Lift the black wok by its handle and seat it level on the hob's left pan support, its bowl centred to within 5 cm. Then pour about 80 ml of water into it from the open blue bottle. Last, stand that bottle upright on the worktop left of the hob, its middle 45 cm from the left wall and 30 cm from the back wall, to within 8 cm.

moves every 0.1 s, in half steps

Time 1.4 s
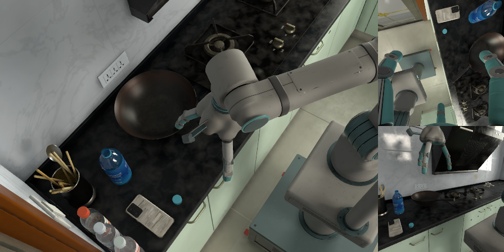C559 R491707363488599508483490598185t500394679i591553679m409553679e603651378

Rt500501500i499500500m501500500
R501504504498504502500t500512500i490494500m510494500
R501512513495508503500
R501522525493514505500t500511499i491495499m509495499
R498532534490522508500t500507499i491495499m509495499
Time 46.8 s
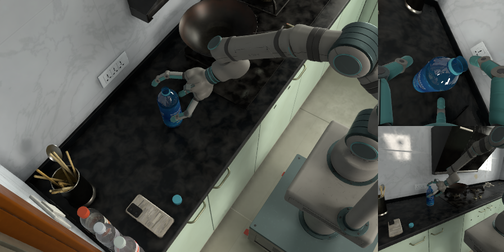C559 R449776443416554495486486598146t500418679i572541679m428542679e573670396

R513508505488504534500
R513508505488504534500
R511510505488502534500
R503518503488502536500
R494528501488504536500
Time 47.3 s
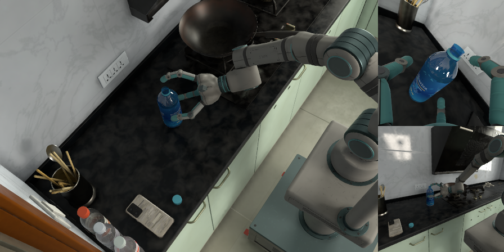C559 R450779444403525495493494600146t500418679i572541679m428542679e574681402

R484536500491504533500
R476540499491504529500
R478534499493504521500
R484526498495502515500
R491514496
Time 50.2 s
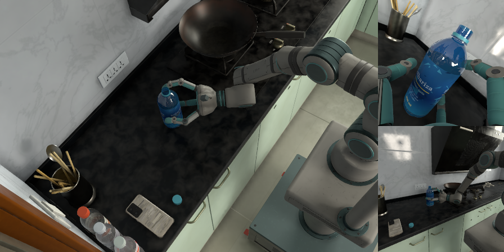C559 R445786444400503497497500600113t500428679i555532679m445532679e566698411

Rt500516499i481489497m518489497
Rt500516498i482490496m518489496
Rt500517498i485490497m515490497
Rt500519497i489490497m511490497
Rt500520497i493489498m507490498
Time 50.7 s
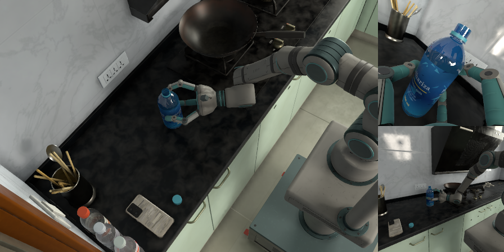C559 R445786444400503497497500600082t500437679i536525677m463525677e566698411

Rt500518497i495489498m505490498
Rt500517498i496488498m504490498
hold
Ri496487498m504489498
R503486503
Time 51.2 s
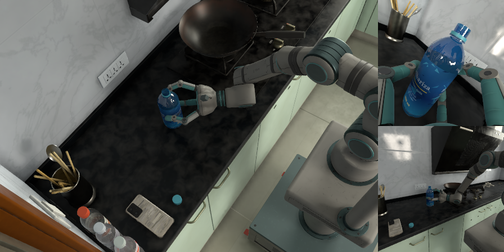C559 R445786444400503497497500600081t500438679i537524677m463524677e566698411

R507470506
R512450511t500517497i497488497m503489498
R515438514
R514444511i498488497m502490498
R509460506
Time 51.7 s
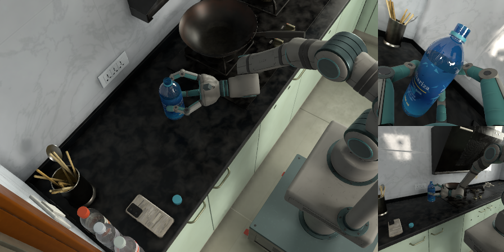C559 R448774447400503497497500600080t500437679i536523677m462523677e571689407

R505478503i499488498
hold
Ri500488498m501490498
hold
hold
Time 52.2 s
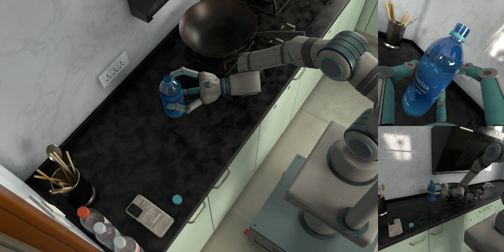C559 R449771447400503497497500600081t500437679i537522677m462523677e572688406

R509498506496504499500
R520494513494510499500
R534490520490518500500
R546488525486524499500
R555486531484526500500
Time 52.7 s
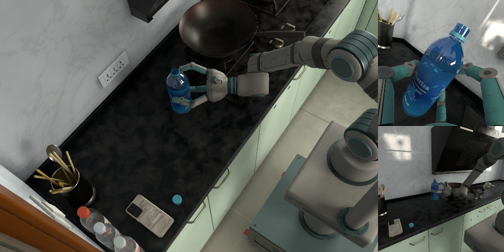C559 R458769453401505512513509599081t500437679i537522677m462523677e577684403

R558484534482530500500
R560486534482532500500
R560484536482530500500
R558484536480528499500m500489499
R554482535478528499500
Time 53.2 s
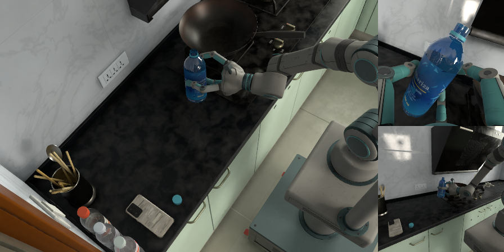C559 R475766464408510538539527588081t500437679i537522677m462523677e588677393

R548478533475526501500
R540476534471520502500
R527474533469512503500
R516474530466508505500
R510476529466504507500
